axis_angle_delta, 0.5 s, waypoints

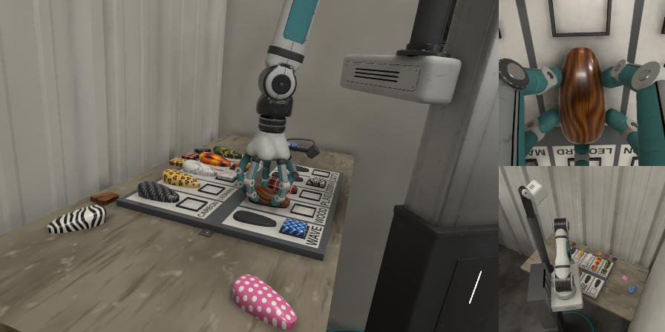R 84 408 39, -1 0 -100, 0 100 0, 63, tips 0 -43 146, 40 -13 146, 20 27 143, -25 35 146, -30 -10 143. Base. Camera -587 659 330, 91 -28 -31, -26 -96 9

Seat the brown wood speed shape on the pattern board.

position: 0.0 0.0 -0.6; rotation: 0.29 -0.03 -0.96 0.1; gripper: 4.9; thumb: 0.0 1.0 -0.3; index: -1.3 -0.3 -0.3; middle: -0.1 -0.1 0.0; ring: 0.8 -1.1 -0.4; little: 0.1 0.2 0.0
base: 0.0 0.0 0.0
